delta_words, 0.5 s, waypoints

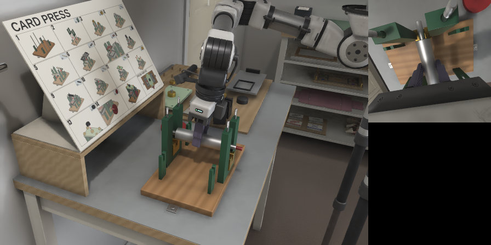R 55 450 737, -11 99 5, 38 0 92, 32. Base. Camera 550, 2 48 88, 100 -4 0

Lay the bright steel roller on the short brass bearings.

R right 1 down 10 tipaway 0 close 14 B500500500
